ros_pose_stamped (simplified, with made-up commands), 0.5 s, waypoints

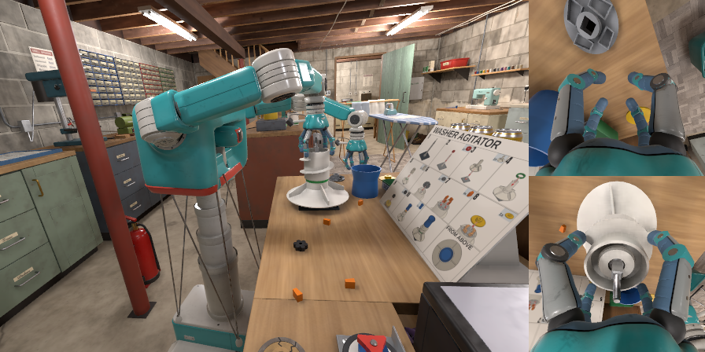R 427 28 198, 1 0 -100, 50 87 1, 104, tips 0 -59 123, 59 0 123, 0 59 123, -59 0 123. L 592 296 60, 0 0 -100, -35 94 0, 45, tips 0 29 123, 29 0 123, 0 -29 123, -29 0 123. Base. Camera 455 -812 380, -24 92 -30, 97 23 -8
right_pose: {position: {x: 0.4272, y: 0.0281, z: 0.1980}, orientation: {x: 0.258, y: 0.966, z: 0.002, w: 0.005}}
right_gripper: {position: 0.1041}
right_thumb: {thumb_x: 0.0000, thumb_y: -0.0590, thumb_z: 0.1230}
right_index: {index_x: 0.0588, index_y: 0.0000, index_z: 0.1235}
right_middle: {middle_x: 0.0000, middle_y: 0.0586, middle_z: 0.1235}
right_ring: {ring_x: -0.0587, ring_y: 0.0000, ring_z: 0.1235}
left_pose: {position: {x: 0.5923, y: 0.2963, z: 0.0605}, orientation: {x: 0.180, y: -0.984, z: 0.002, w: 0.002}}
left_gripper: {position: 0.0449}
left_thumb: {thumb_x: 0.0000, thumb_y: 0.0292, thumb_z: 0.1233}
left_index: {index_x: 0.0291, index_y: 0.0000, index_z: 0.1231}
left_middle: {middle_x: 0.0000, middle_y: -0.0291, middle_z: 0.1232}
left_ring: {ring_x: -0.0291, ring_y: 0.0000, ring_z: 0.1229}
base: {forward: 0.0000, left: 0.0000, turn_left: 0.000}

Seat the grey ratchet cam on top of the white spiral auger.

right_pose: {position: {x: 0.4323, y: 0.0017, z: 0.2321}, orientation: {x: 0.258, y: 0.966, z: 0.002, w: 0.005}}
right_gripper: {position: 0.1051}
right_thumb: {thumb_x: 0.0000, thumb_y: -0.0594, thumb_z: 0.1228}
right_index: {index_x: 0.0592, index_y: 0.0000, index_z: 0.1234}
right_middle: {middle_x: 0.0000, middle_y: 0.0589, middle_z: 0.1234}
right_ring: {ring_x: -0.0591, ring_y: 0.0000, ring_z: 0.1234}
left_pose: {position: {x: 0.5327, y: 0.2965, z: 0.0778}, orientation: {x: 0.180, y: -0.984, z: 0.002, w: 0.002}}
left_gripper: {position: 0.0453}
left_thumb: {thumb_x: 0.0000, thumb_y: 0.0293, thumb_z: 0.1233}
left_index: {index_x: 0.0294, index_y: 0.0000, index_z: 0.1232}
left_middle: {middle_x: 0.0000, middle_y: -0.0295, middle_z: 0.1233}
left_ring: {ring_x: -0.0295, ring_y: 0.0000, ring_z: 0.1230}
